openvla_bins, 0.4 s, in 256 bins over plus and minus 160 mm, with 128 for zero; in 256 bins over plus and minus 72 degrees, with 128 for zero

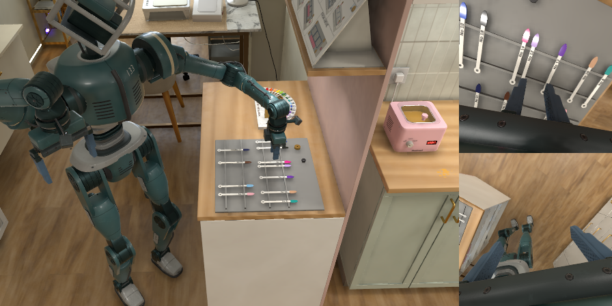R -375 27 986, 1 73 68, -68 50 -53, 110. L 172 0 1594, 1 73 68, 15 67 -72, 30. Base. Camera 1191, -1 -73 -68

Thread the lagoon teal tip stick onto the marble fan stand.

128 128 128 128 128 128 255 125 189 81 128 133 133 69 128 128 128
